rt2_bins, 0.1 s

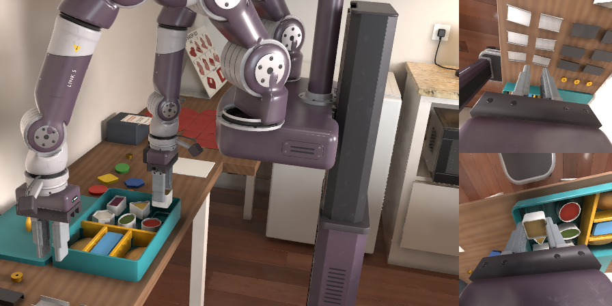R 292 17 83, 0 0 -100, 1 100 0, 41. L 360 424 147, -1 0 -100, 100 -1 -1, 24. Base. Camera -76 1163 669, 16 -92 -37, -98 -20 6

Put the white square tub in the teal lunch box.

0 128 128 123 128 127 128 170 128 128 128 128 128 128 190 128 128 128
